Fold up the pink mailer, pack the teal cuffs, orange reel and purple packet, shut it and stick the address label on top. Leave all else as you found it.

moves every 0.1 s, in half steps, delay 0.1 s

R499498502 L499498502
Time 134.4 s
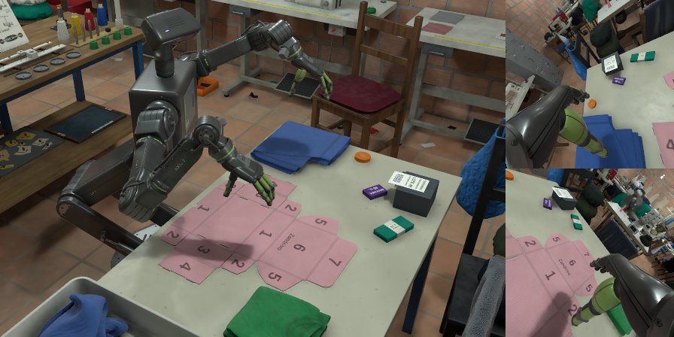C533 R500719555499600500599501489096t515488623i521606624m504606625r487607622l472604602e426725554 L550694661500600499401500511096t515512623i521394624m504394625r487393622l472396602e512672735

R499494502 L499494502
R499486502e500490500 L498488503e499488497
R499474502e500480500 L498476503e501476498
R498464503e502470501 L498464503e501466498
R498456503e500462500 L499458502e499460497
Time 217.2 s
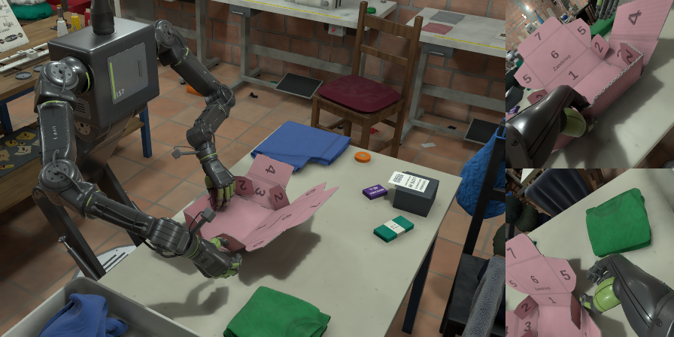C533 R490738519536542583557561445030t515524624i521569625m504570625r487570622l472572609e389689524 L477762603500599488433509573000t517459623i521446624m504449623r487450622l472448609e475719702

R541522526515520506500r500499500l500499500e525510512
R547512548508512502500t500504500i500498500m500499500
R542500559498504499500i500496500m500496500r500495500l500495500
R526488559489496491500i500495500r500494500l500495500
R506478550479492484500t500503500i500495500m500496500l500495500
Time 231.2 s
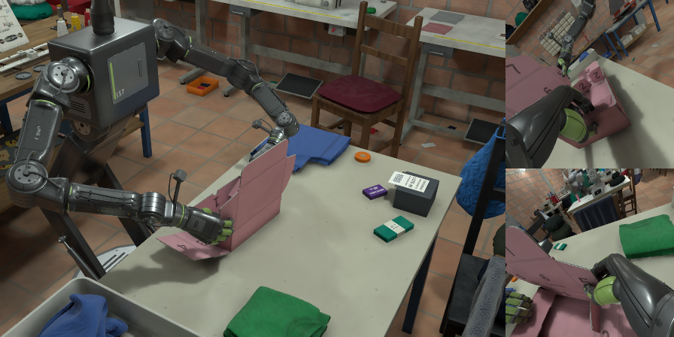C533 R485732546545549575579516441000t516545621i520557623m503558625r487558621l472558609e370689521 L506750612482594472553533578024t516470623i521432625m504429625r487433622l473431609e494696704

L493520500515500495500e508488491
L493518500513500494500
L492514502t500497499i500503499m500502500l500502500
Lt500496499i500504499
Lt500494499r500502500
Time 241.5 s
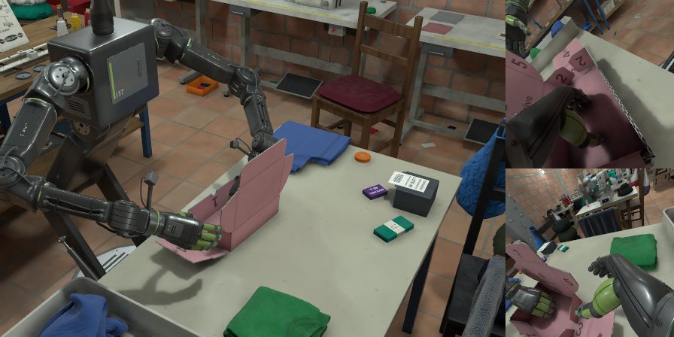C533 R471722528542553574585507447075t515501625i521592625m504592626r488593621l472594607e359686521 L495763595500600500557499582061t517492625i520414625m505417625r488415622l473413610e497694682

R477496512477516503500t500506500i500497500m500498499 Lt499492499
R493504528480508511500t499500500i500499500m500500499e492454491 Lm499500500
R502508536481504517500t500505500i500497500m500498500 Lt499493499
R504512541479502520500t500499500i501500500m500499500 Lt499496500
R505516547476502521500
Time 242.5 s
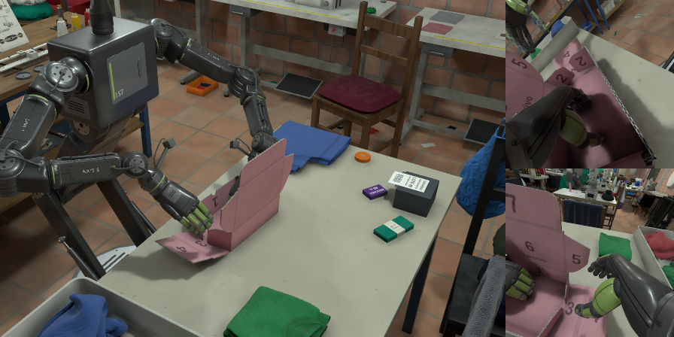C533 R466729547528589535577501436071t515504625i521590625m504589625r488590621l472592608e360679518 L495763595500600500557499582059t517490624i521415625m504418625r488415622l473413610e497694682

R507544552474502522500 Lt498499500
R508562539481502517500e557542517
R508580523490502510500t500498500i500502500m500502500r500502500l500501500e534538517
R512580519494500506500t500497500i500503500m500503500r500503500l500502499e526538519 Lt498500500
R519564527495498504500e534538522
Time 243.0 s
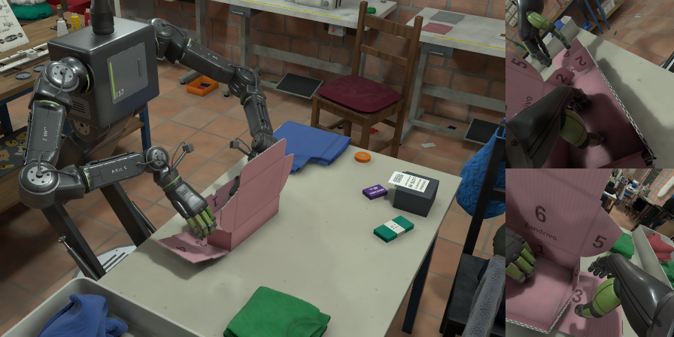C533 R467745557514597519575501434073t515503625i521591625m504591625r488591621l472592608e376690522 L495763595501600500557499582059t517490624i521415625m504418625r488415622l473413610e497694682

R527542537494500503500
R532530544493500505500t500498500i500502500m500502500r500502500l500504498
R533520542493498505500t500492499i500506500m500508500r500508500l500507497 Li500500501
R532514541495498504500t501491499i500507500r500507500
R531510539496500502500t501491499i501508499l499506497
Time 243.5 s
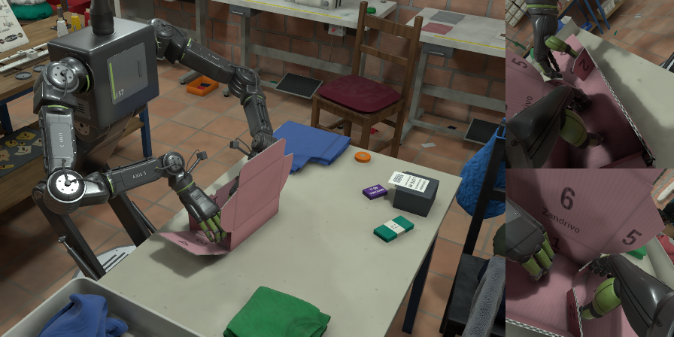C533 R473754565511599514576501435081t514499624i520595625m504595625r488596621l473593608e388700529 L495763595500600500557500582059t517491624i521415625m504418625r488415622l473413610e497694682

R530508540496500502500t502496500i501503500m500498500r500498500l499503499
R516494521t502506501i501498500m500498500
R495472493t501513502i500494501m500497500r500494500l499499501e501480487
R480446470t501521501i500490501m500496500
R474428464t501528499i500486501m500492500r500496500l500497501
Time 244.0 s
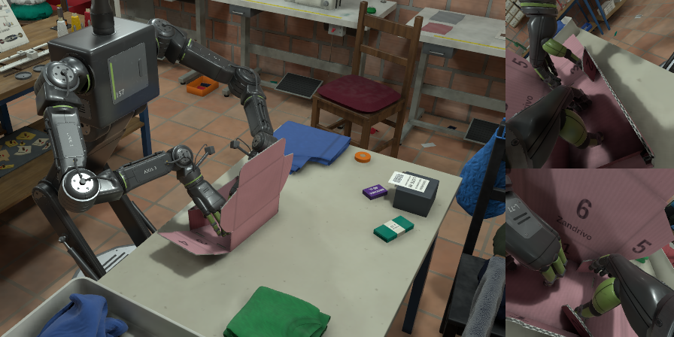C533 R477752570509599511576500435079t515502626i520595626m504597625r488595621l472596607e395701532 L495763595500600500557500582059t517490624i521415625m504417625r488415622l473413610e497694682

R470418460503502499500t501526497i500486500m500491500r500497500l500497501
R466418455505502499500t501522495i500486498m500489499r500494500l500495502
R453430450507500495500t501508498i500493499m500494500
R438446448508500491500t500488502i500505500m500501501r500500501l501500500
R420466451508500491500t499471503i501515500m500508501r500505500l500504499e382446472
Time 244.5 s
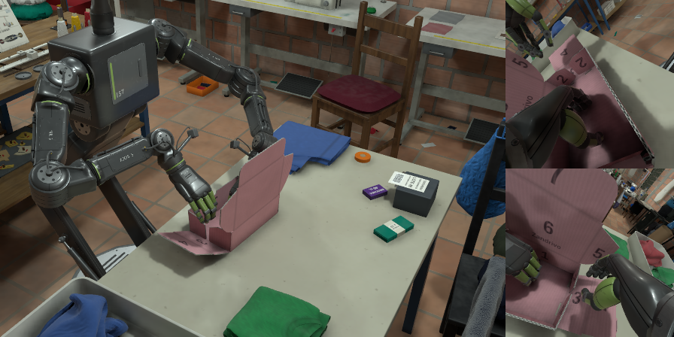C533 R467732558512598515576500435032t516533622i520576625m504584625r488588621l472590609e383690522 L495763595500600500557500582059t517490624i521415625m504417625r488415622l473413610e497694682

R409486462505500491500t499470501i501515499m500509500r500505500l500505498e374442483
R402500466503498490500i500510500
R402504469502498489500i500504500
R402508466503498490500
R407514465506498490500
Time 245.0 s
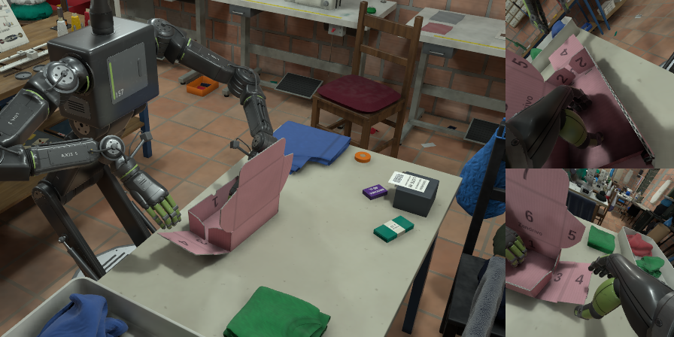C533 R444729549521596518576496435077t515501624i521594626m504594625r488594622l473594608e348673520 L495763595500600500557500582059t517490624i521415625m504418625r488415622l473413610e496694682

R425534466511498485500
R452560470519498483500
R477574480520498486500
R493574492514498492500
R505562503506498497500
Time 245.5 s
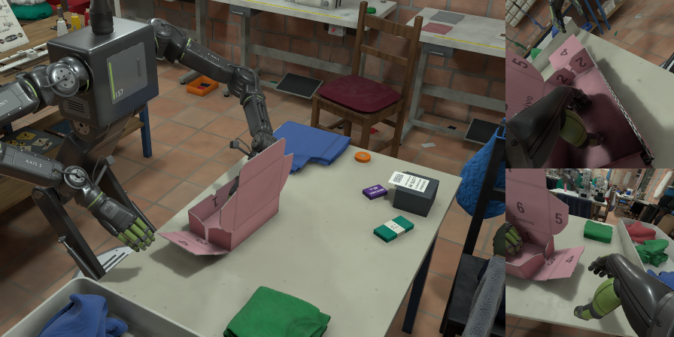C533 R427743542534589531576494435078t515500624i521593625m504594625r488594622l473594607e332658525 L495763595500600500557500582059t516490624i521415625m504418625r488415622l473413610e496694682

R509550508
R509534508
hold
R503502502
hold
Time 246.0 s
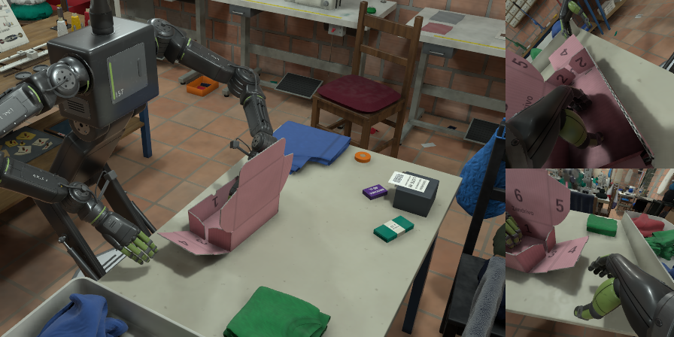C533 R428752543534588533576494435078t515500624i521593625m504594625r488594622l473594607e336666523 L495763595500600500557500582059t516490624i521415625m504418625r488415622l473413610e496694682

R502498501500500500500
R503498499
hold
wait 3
Re493508505 Le494512499
hold
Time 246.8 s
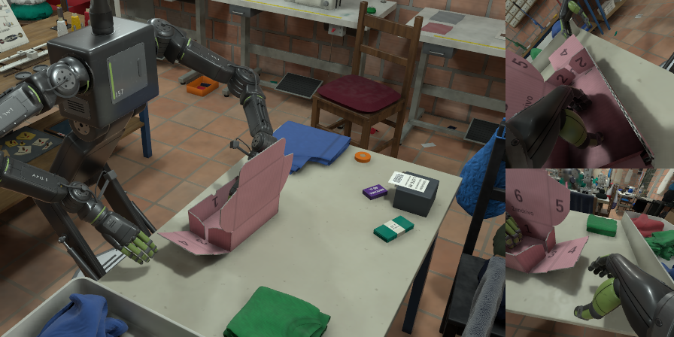C533 R428752543534588533576494435078t515500624i521593625m504594625r488594622l473594607e336665523 L495763595500600500557500582059t516490624i521415625m504418625r488415622l473413610e496694682

hold
R504500500e493510505
Re489514507
hold
R504498500e492510507
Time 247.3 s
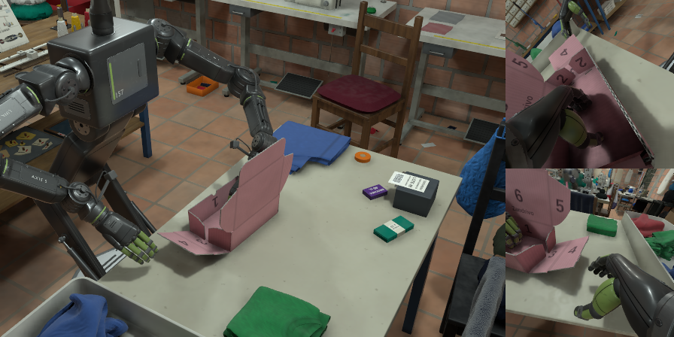C533 R428752543534588533576494435078t515500624i521593625m504594625r488594622l473594607e333668525 L495763595500600500557500582059t516490624i521415625m504418625r488415622l473413610e496694682

Re489512507
Re484518512
R503500502e482524515
Re481524517
Re480526519
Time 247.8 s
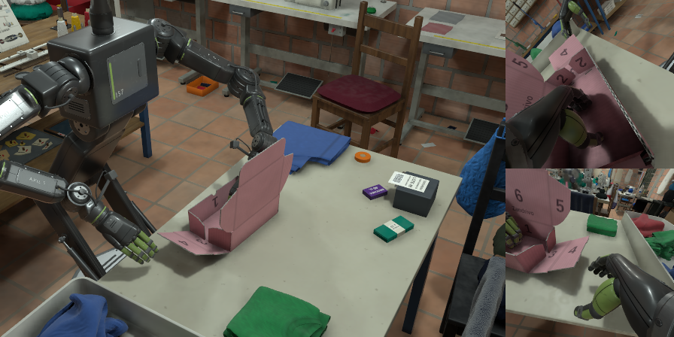C533 R428752543535588533576494435078t515500624i521593625m504594625r488594622l473594607e330672527 L495763595500600500557500582059t516490624i521415625m504418625r488415622l473413610e496694682

Re477532524
R502500501e476532525
R502500501e478532526
Re479536529
Re478542534
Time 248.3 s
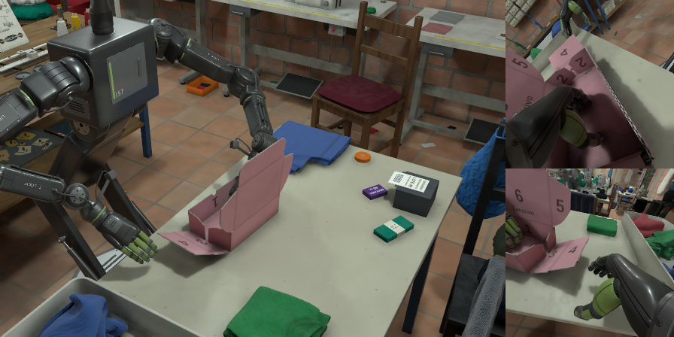C533 R428752543535588532576494435078t515500624i521593625m504594625r488594622l473594607e324680534 L495763595500600500557500582059t516490624i521415625m504418625r488415622l473413610e496694682

Re481544537
Re482546540
Re485548542
R502502501e487550546
R503500502502498501500e493536533
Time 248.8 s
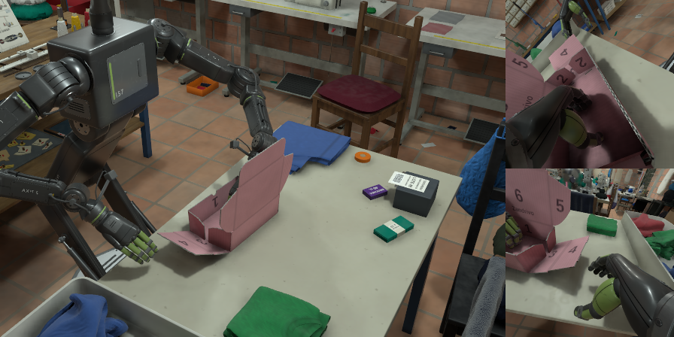C533 R428752543535588532576494435078t515500624i521593625m504594625r488594622l473594607e319692544 L495763595500600500557500582059t516490624i521415625m504418625r488415622l473413610e496694682

Re499514513
hold
hold
hold
hold
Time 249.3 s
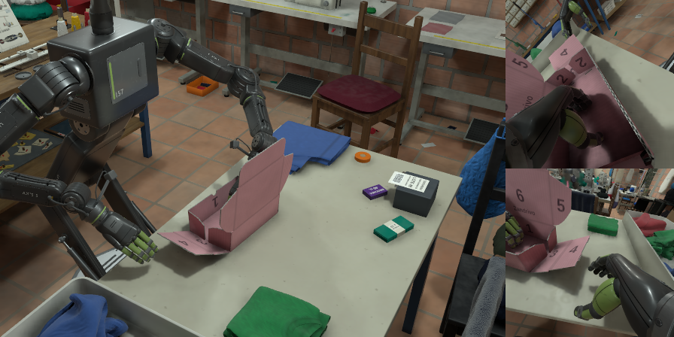C533 R428752543534588533576494436078t515500624i521593625m504594625r488594622l473594607e319696548 L495763595500600500557500582059t516490624i521415625m504418625r488415622l473413610e496694682

Re496524523
Re496546546
R502500501e500554556
Re506554559
Re512558563
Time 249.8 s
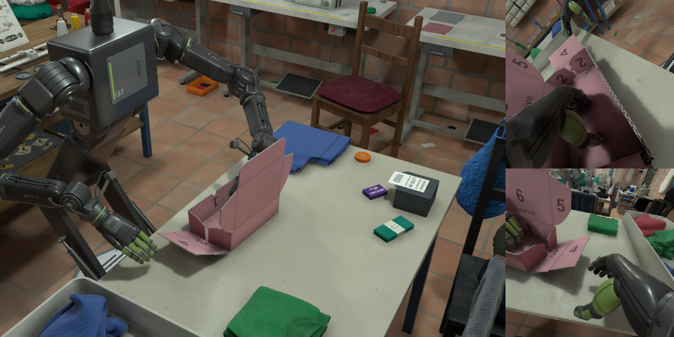C533 R428752543535588533576494436078t515500624i521593625m504594625r488594622l473594607e318704556 L495763595500600500557500582059t516490624i521415625m504418625r488415622l473413610e496694682

Re518558566
R503500502e526556568
R503500502e533554567
Re540552567
Re547550566
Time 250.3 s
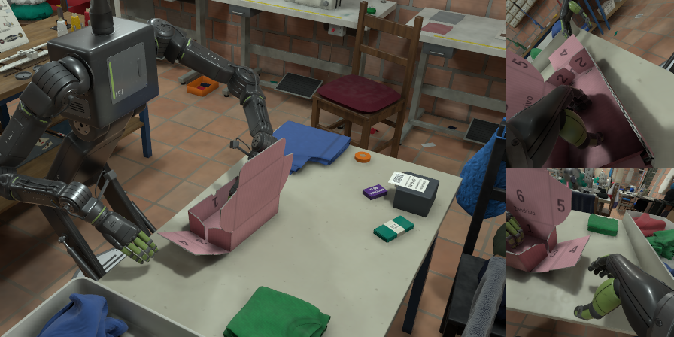C533 R428752543535588533576494436078t515500624i521593625m504594625r488594622l473594607e324719574 L495763595500600500557500582059t516490624i521415625m504418625r488415622l473413610e496694682

R503500502e540536551
Re520516525
hold
hold
R518490517495494497500t500504500i500498500m500497500r500498500l500497501 L498528511
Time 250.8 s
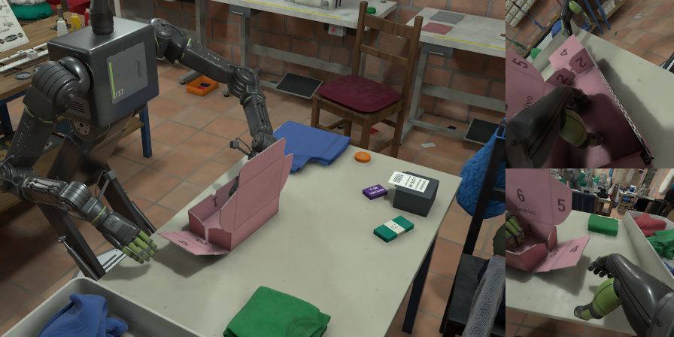C533 R428752543535588532576494436078t515500624i521593625m504594625r488594622l473594607e332727584 L495763595500600500557500582059t516490624i520415625m504418625r488415622l473413610e496694682

R531480534489488496500t500506500m500499500r500496500 L500526512
R540474544483484493500t500513500i500494500m500497500r500496500
R541474545480480491500t499503500m500495500r500496500l499500500
R535476536477478487500t500505500i500497500m500497500
R525480524476476486500t500497500i500499500m500497500
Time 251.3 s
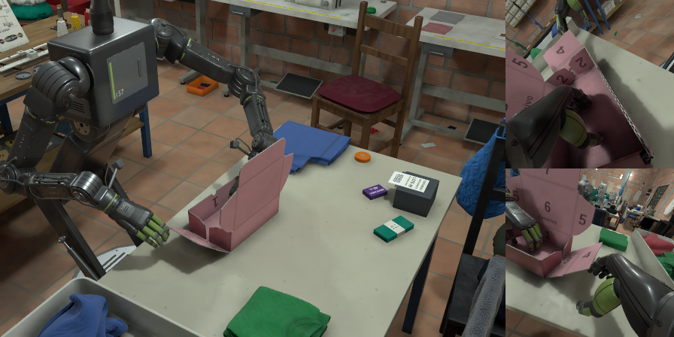C533 R436746552537590525583481448064t515509624i521588625m504589625r488589622l473588610e334728585 L495763595500600500557500582059t516490624i520415625m504417625r488415622l473413610e496694682

R520484518477474484500
R519484515479474484500
R523486513479474484500
R525488512482472483500t500501500r500497500l500500499
R526492510487470483500t500506500i500497500m500499500l500500499e497484445
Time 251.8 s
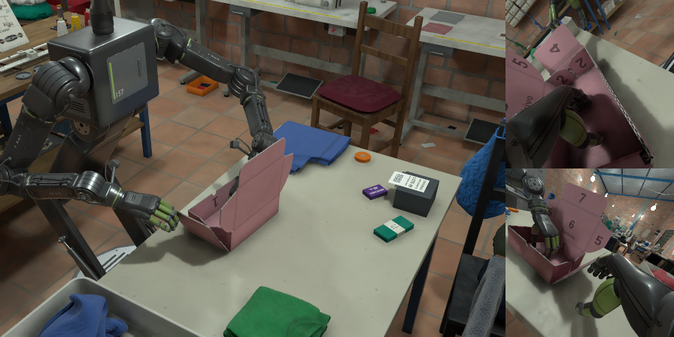C533 R441742556544588516588461472065t515507624i521587625m504587625r488588622l473588610e330725579 L495763595500600500557500582059t516490624i520415625m504417625r488415622l473413610e496694682

R529494510490468485500t500510500i500495500m500497500l500500499e505482438
R530496508495466485500t500513500i500493500m500496500e514482432
R533498507496466486500t500497500i501500500m500498500e524486438
R534500506496464486500i500503500l499504499e536496449
R534498506498464487500t500496500i501500500m500497500r500496500l499500499
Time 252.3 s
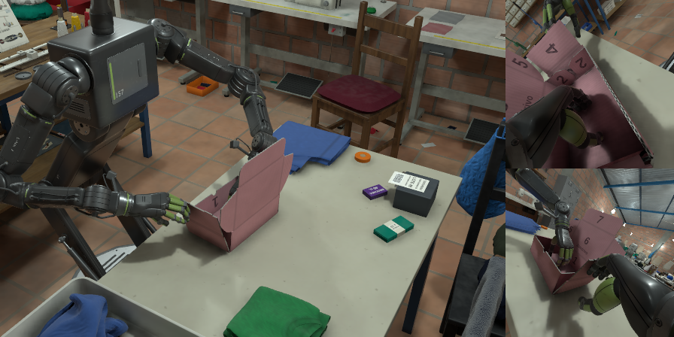C533 R450741559551582525584446506053t515515624i521582625m504584625r488585622l474583611e333720563 L495763595500600500557500582059t516490624i520415625m504417625r488415622l473413610e496694683

R534498506497464489500i500498500l499498499
R535498507495464488500
R535500507494464490500i500499500l499502498
R535500507494464490500l500502499
R536500505493464492500
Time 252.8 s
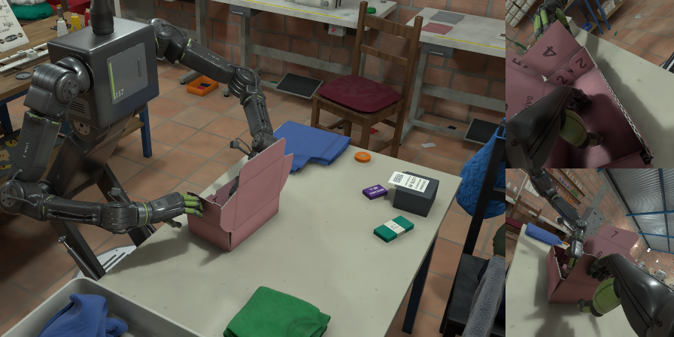C533 R458741561549578538571439535052t515513624i521580625m504581625r488581622l472583609e347723554 L495763595500600500557500582059t516490624i520415625m504417625r488415622l473413610e496694683

R536500505493464492500
R533500503493468492500i499502500
R532502505495470493500i499500500r500497500l500497500
R531506513495478497500t500505500i500498500m500499500
R531512522495488501500t500512499i500495500m500497500r500494500l500494500
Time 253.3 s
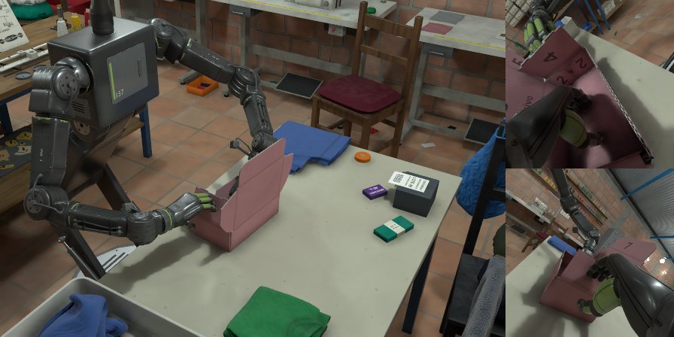C533 R466741562542577549551436557050t515513624i521576625m504581625r488580622l473581609e366723548 L495763595500600500557500582059t516490624i520415625m504417625r488415622l473413610e496694683

R523516525493494505500t501521496i500491499m500495499r500494500l500495500 L498526511
R516516521488500509500t502529492i499486497m500491498r500494500l500494500
R511516513482502515500t502523493i499485497m500490498
R506514506477502519500t501513496r500494500l500494500
R507512508478502518500t500502501i500498501m500499501
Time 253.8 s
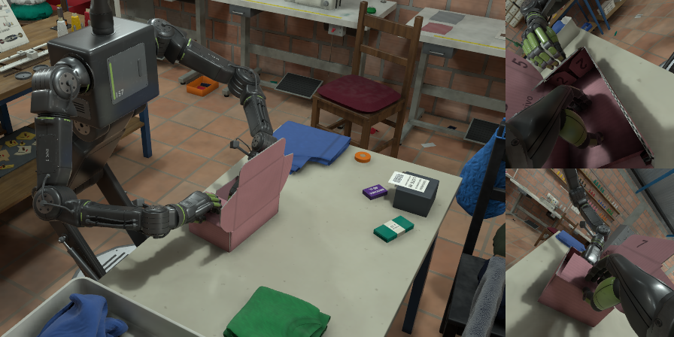C533 R470744565534585541553447566013t517537620i520563623m504569623r488572622l473573609e373722547 L495763595500600500557500582059t516490624i520415625m504418625r488415622l473413610e496694682

R506512510483502513500t499491503i500505502m500503502
R505512507491500508500t499489503i500506501m500504501
Rt499488503i500508502m500503501
Rt499491503i501506502m500498501r500504500l500504500
Rt499497501
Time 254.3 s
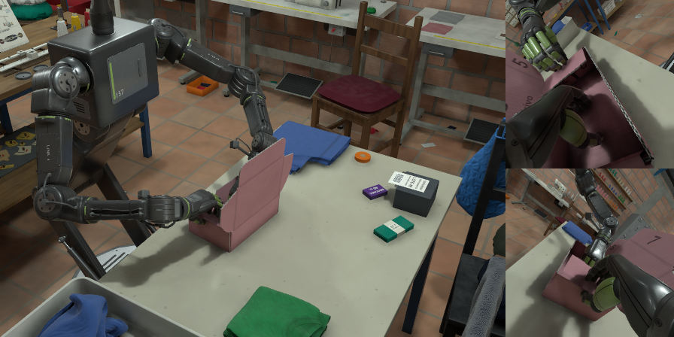C533 R471745566527591533556458571026t516528623i520566624m504572625r488568622l473570609e375719544 L495763595500600500557500582059t516490624i520415625m504418625r488415622l473413610e496694682

Rt500496501i501505501m500499500l500503500
hold
R499506502499502502500t500501500i500499500m500499500r500494500l500494500
R501510503494502506500t500510498i499494499m500497500
R500514504491502508500t501519495i499489498m500495499r500494500l500494500
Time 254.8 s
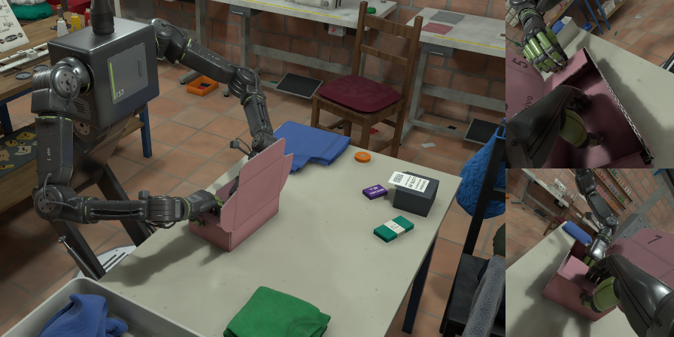C533 R471746566527591532557458571029t515526624i521570625m504571625r488568622l472570609e375720544 L495763595500600500557500582059t516490624i520415625m504417625r488415622l473413610e496694682

R501514503488502509500t502521494i499488497m500493498
R501514503488502509500t502513496i500492498m500496499
R501514505490502510500t501504499i500497499m501500500
R503518506489502512500t500497501i501500500m500501501
R503522506489500512500
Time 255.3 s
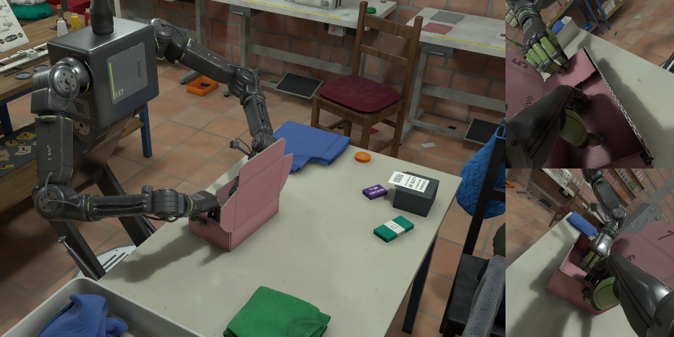C533 R471748566520595523560470574016t515534622i521564624m504567624r488564622l472566609e376718543 L495763595500600500557500582059t516490624i520415625m504418625r488415622l473413610e496694682

R501522505490500510500r500499500
R499518502492502507500t500502500i500501501r500499500
Ri499501500
hold
Rt501504499i500497499m500498499l500498500
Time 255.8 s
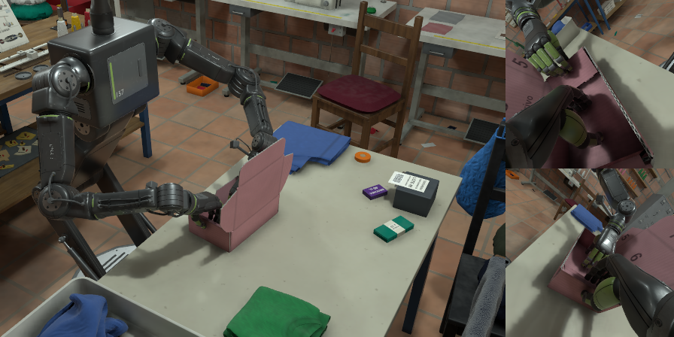C533 R471750566515597517561478576021t515531623i521566625m504568625r488565622l472566609e378717542 L495763595500600500557500582059t516490624i520415625m504417625r488415622l473413610e496694682

Rt501503500i500497500m500499500r500499500
R501514503495500509500t500501500i500499500l500501500
R502516504489500512500t500499500i500501500m500501500r500499500
R503520506482502515500t500500499i500501500r501500500l500501500
R503522506480502519500t500501500r500499500
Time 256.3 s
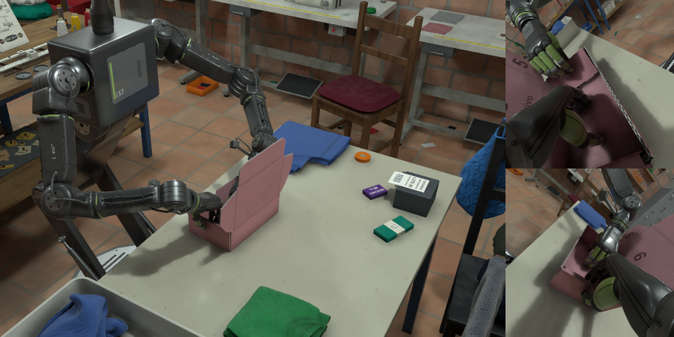C533 R471751567510599511562485577022t515530624i521567625m504568625r488565622l472566609e380717542 L495763595500600500557500582059t516490624i520415625m504417625r488415622l473413610e496694682

R503522506477502519500i500499500r500499500
R503520506478502518500t500499501i500502501r499500500l500501500
R502516504482502515500t501503499i500500501m500499500r500499500
R501512503489502512500t501510497i500496499m500498499
R499508502495500504500t502519494i500490497m501496499r500497499l500499500
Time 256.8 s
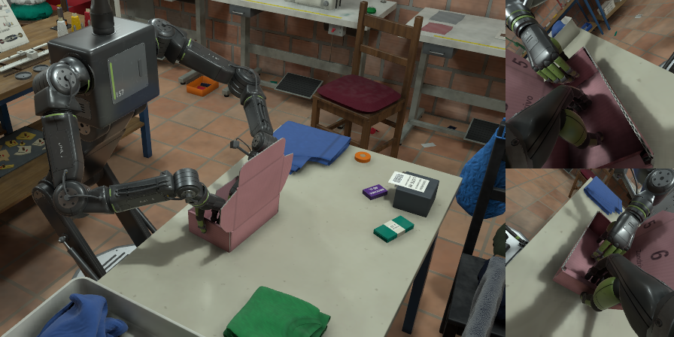C533 R472755567496600493562508578025t515528624i521568626m504568625r488566622l472567609e388715542 L495763595500600500557500582059t516490624i520415625m504417625r488415622l473413610e496694682

R498504499503498499500t503527490i499487496m501494498r500496499
R497500498506496497500t503526490r500496499
R497500498507494495500t503525490i499488496m500494498
R498498499507494495500i500487496r500495499l500499500
R498498499507494495500t502523491
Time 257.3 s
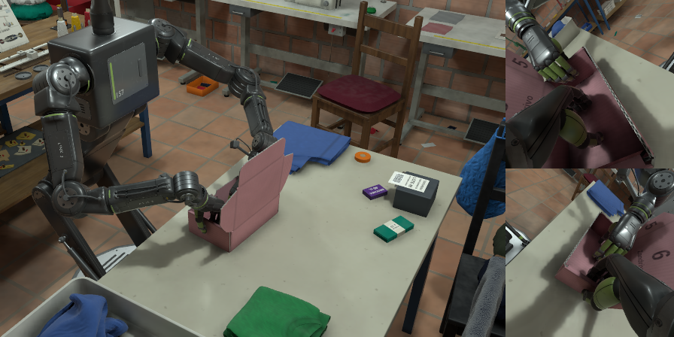C533 R471756566498600496559505580017t515534623i520565625m504566624r487564622l472566609e388715541 L495763595500600500557500582059t516490624i521415625m504417625r488415622l473413610e496694682

R497498501505494496500i500486496m500494498
R497496501504496498500r501495498
hold
hold
hold
R499496502
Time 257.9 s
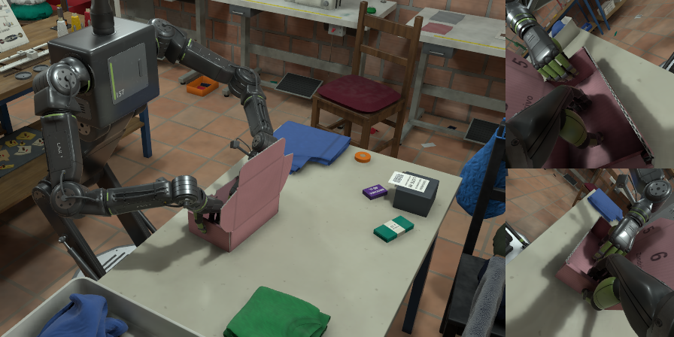C533 R471755566500600500556500583016t516535623i521566625m504565624r488563621l472565609e386715541 L495763595500600500557500582059t516490624i521415625m504417625r488415622l473413610e497694682

R499494502
hold
R499492502
R499490502t501523491i500484495m500492498r500496499l500498500
hold
R499490502
R499488502
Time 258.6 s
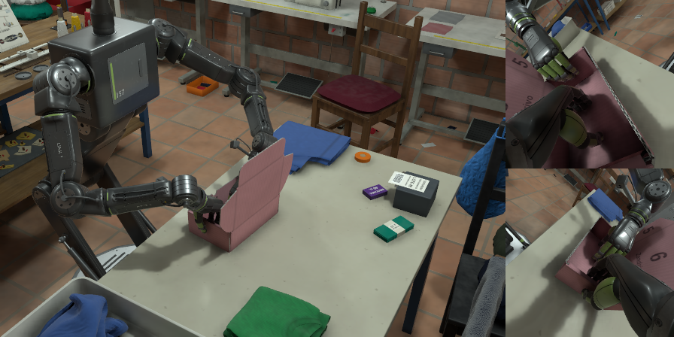C533 R471755566500600500556500583015t515535623i521565625m504565625r488563621l472563609e386715541 L495763595500600500557500582059t516490624i521415625m504417625r488415622l473413610e497694683

hold
Rt501525490i499483494m501492497l500499500
hold
hold
hold
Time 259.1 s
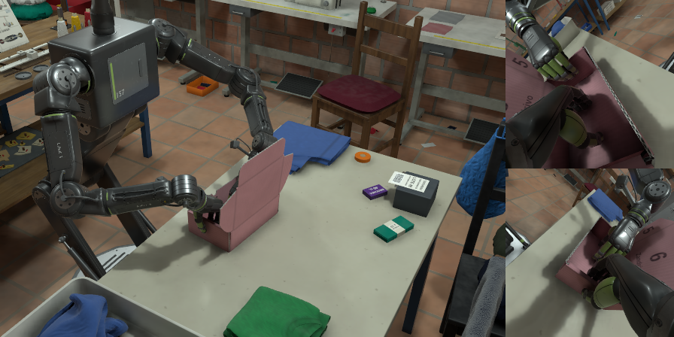C533 R471755566500600500556500583013t515535623i521563625m504563625r488562621l472562609e386715541 L495763595500600500557500582059t516490624i521415625m504417625r488415622l473413610e497694683

hold
Rt501525490i499485495m500493498r501497499l501498500
hold
R502488504i499486495m500494498r500498500
R504486505t502525489i500486495m500494498l500498500
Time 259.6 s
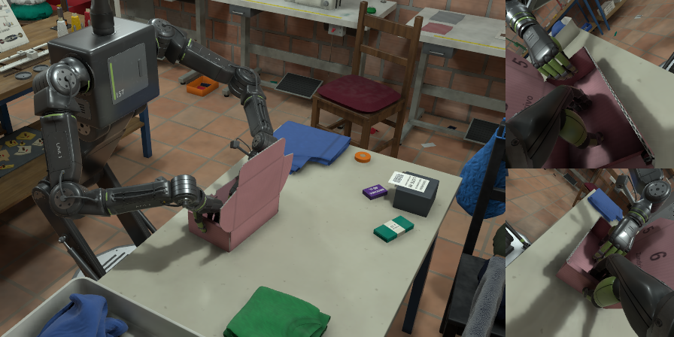C533 R470755566500600500556500583006t515538623i520559624m504559624r488559620l473560609e386715541 L495763595500600500557500582059t516490624i521415625m504418625r488415622l473413610e497694683

R504484505i500486495m500494498
R504482505r500499500l500498500
R504482505t502525489
Ri499486495m501494498r500499500l500499500
Rt502526488r500498500l500499500
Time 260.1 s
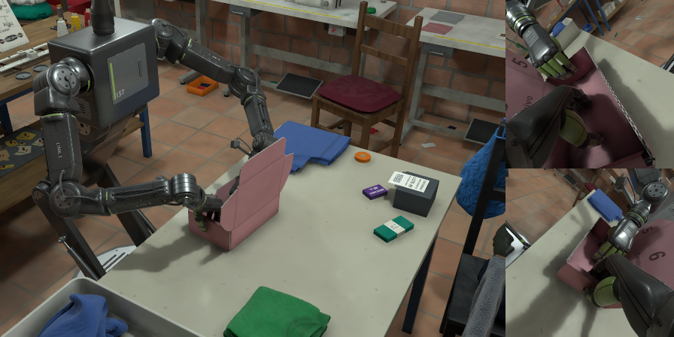C533 R470754566499600500556501583004t514539623i521558624m504558624r488558621l473558609e386714540 L495763595499600499557501582059t516491624i521415625m504418625r488415622l473413610e496694683

R504486505
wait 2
R504492505498500499500t502524490i499488495
R504498505495500501500t501519492i499490496m500496498
R504500505494500503500t501516494i500492497m500497499
R504502505t501514495i500493498m500498499
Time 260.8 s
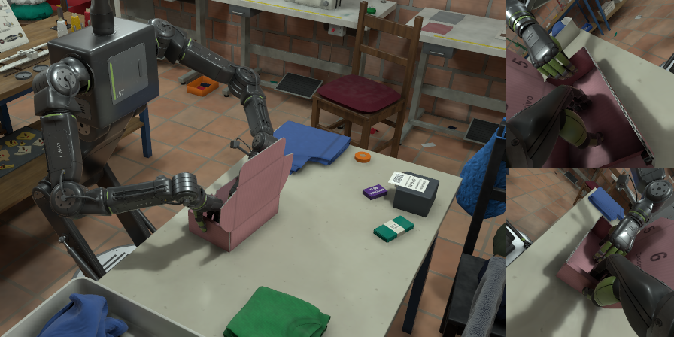C533 R470754566499600498556502583004t514538624i520557625m505557624r488557621l473557609e387714540 L495763595500600500557500582059t516490624i521415625m504418625r488415622l473413610e496694683

R504506505496500502500t500513496i500494498r499500500
R502510504494500503500t500512496i500495498m500499499r500501500
R502514504493500505500t500512496i500496498r500500501
R502518504494500506500t500511497
R502522504495500504500i500497499r500499500
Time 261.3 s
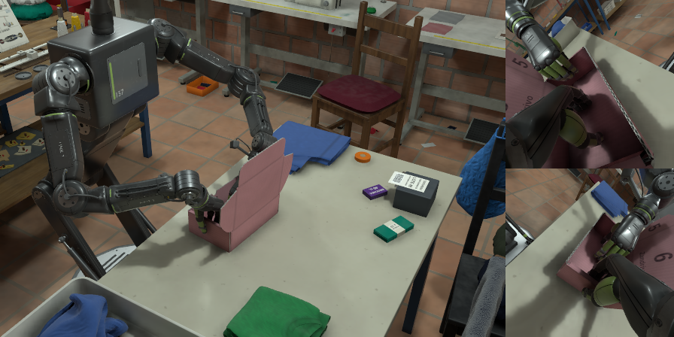C533 R471756566496600493556508582005t515537624i521557624m504557624r488557622l473557609e388714541 L495763595500600500557500582059t516490624i520415625m504418625r488415622l473413610e496694682

R501524503495500504500t500511497m500500501r500498499
R501522503494500506500
R501520503494500506500t501511496
Ri499498500
hold
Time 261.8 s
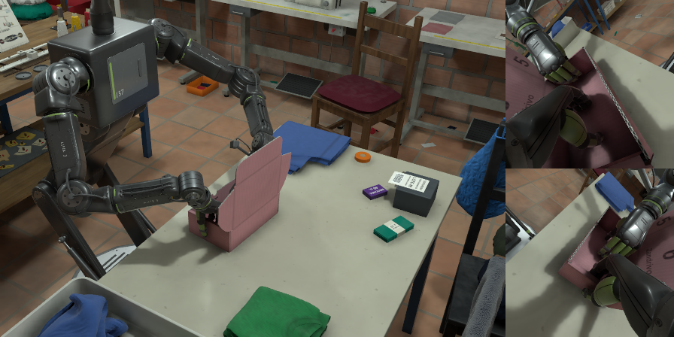C533 R471759566493599489556514582006t514536624i521557624m504558625r488556621l473557609e390714542 L495763595500600500557500582059t516490624i521415625m504418625r488415622l473413610e496694682

Rt501510497
Ri500497499r500501500
R502500501500500500500
hold
Rt501511497
Rm500499499
R502500501t501510497
hold
R502500501
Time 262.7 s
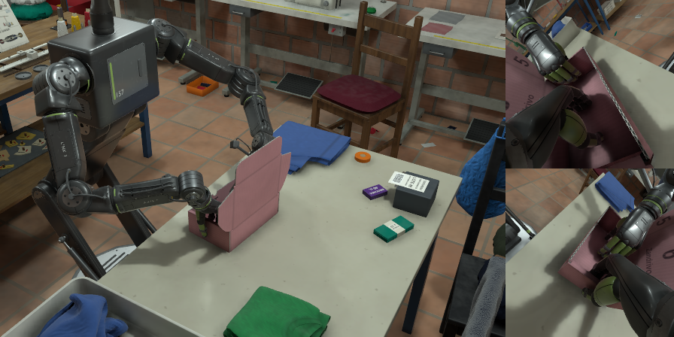C533 R471759566493599489556514582006t515537624i521558625m504558625r488557621l473557609e390714542 L495763595500600500557500582059t516490624i521415625m504418625r488415622l473413610e496694682

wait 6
Rt501506498i500498499
Rt500501500i500499500m500499500
Rt500498500i500502500m500502500r500502500l500502500
Rt500496500i500504500m500505500r500505500l500505500
R500500500t500490499i500510500m500510500r500509500l500510500
Rt500488499i500509500r500509500l499512500
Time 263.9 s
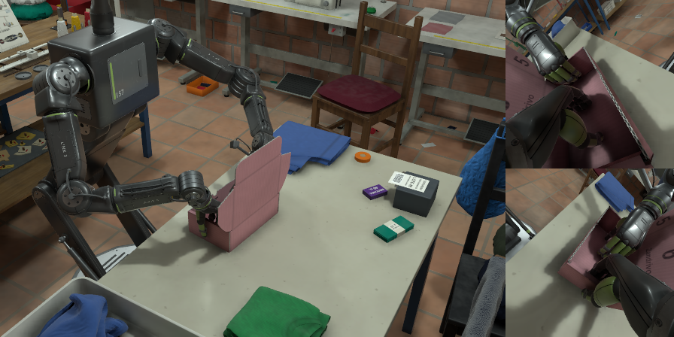C533 R471759566493599489556514582009t515535625i521559625m504559625r488558621l473558609e390714542 L495763595500600500557500582059t516490624i521415625m504417625r488415622l473413610e496694682

Rt500492500r500507500l500510500
Rt500497500m500502500
hold
hold
Rr500501501
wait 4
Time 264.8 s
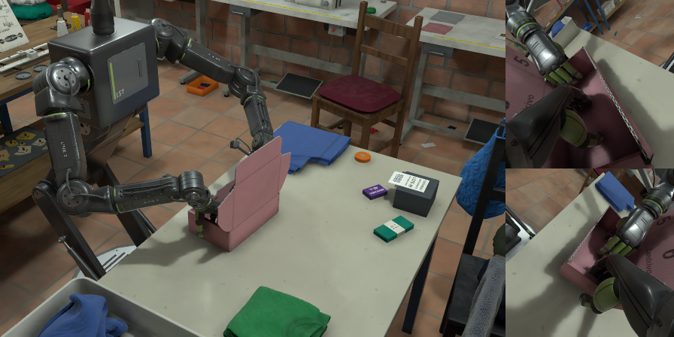C533 R471759566493599488556514582030t515524624i521569625m504569625r487570622l472572610e390714542 L495763595500600500557500582059t516490624i521415625m504417625r488415622l473413610e496694682

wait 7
R503480502t500498500i500503500m500503500r500502500l500502500 L498500511m500498500
R502456504499500502500t500493500i500507500m500508500r500507500l500507500 L498472511t499502500i500499500m500496500r500498500l500498499
R502430504i500507500 L499438506t500505500i501497500m500495500r500496500l500497499
R498414503 L498412503t500505500i500496500m500495500r500496500l500498500
R494408499500502500500 L498406503r500497500
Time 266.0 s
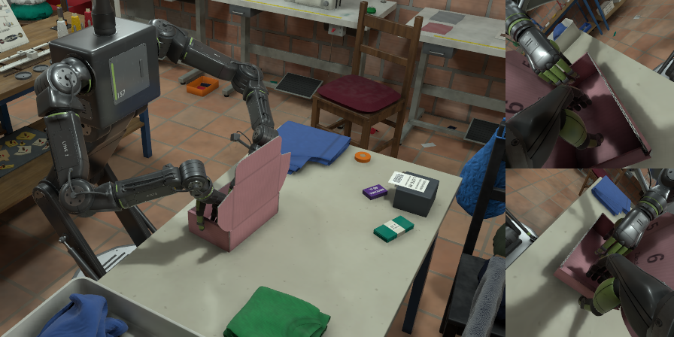C533 R472748566492599488556514582043t515518624i521576625m504576625r487576622l472578610e392712540 L496755596500600502557498582065t515493624i521412626m504413625r488412622l473411609e498691685

R490412494501508498500 L500408504500498500500l500499500e518452508
R482432483502520497500 L509414517500492500500l500498499
R472458472502532497500 L519424532500484500500t500506500i500494500m500495500r500494500l500493497
R466478467502538497500 L530446552502474501500t500507500m500494500r500493500
R464488466502538497500 L538470566502466501500i500495500
